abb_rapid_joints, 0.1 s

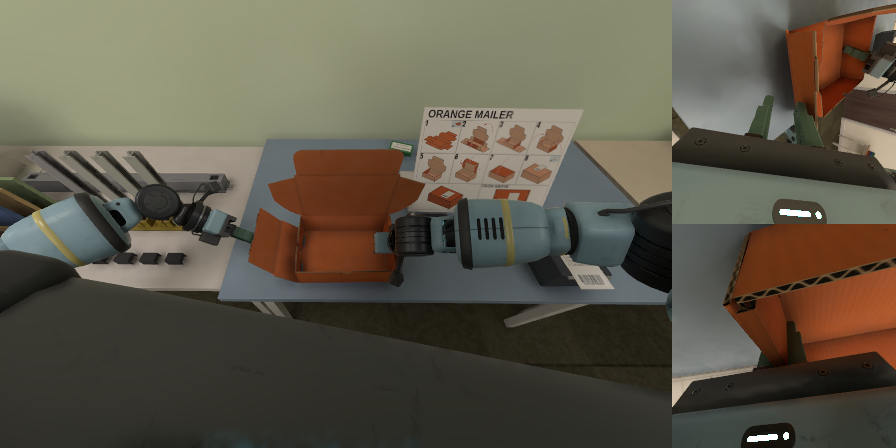R joints 106 24 -116 104 48 -60 -93, 498 -77 786, 40 7 -91, -19 98 -1, 9. L joints 46 70 -42 111 105 -52 5, 421 271 847, 14 -69 -71, -27 -72 64, 29. Torso joints 437. Base. Head 10 55. Camera 168 13 1337, 57 10 -82, 18 -98 0
T_ROB_R: MoveAbsJ [105.9,23.8,-116.2,104.4,47.9,-60.4,-92.6], vmax, fine, tool0;
T_ROB_R: g_MoveTo 9.1;
T_ROB_L: MoveAbsJ [46.3,70.1,-42.5,110.8,104.7,-52.5,5.2], vmax, fine, tool0;
T_ROB_L: g_MoveTo 29.0;
Set_torso [436.6];
Set_base [0.0,0.0,0.0];
Set_head [10.3,54.9];

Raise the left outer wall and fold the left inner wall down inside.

T_ROB_R: MoveAbsJ [105.5,23.8,-116.4,104.9,45.9,-60.3,-91.6], vmax, fine, tool0;
T_ROB_R: g_MoveTo 0.0;
T_ROB_L: MoveAbsJ [50.3,68.1,-43.9,113.3,100.6,-54.0,23.3], vmax, fine, tool0;
T_ROB_L: g_MoveTo 46.7;
Set_base [0.0,0.2,0.0];
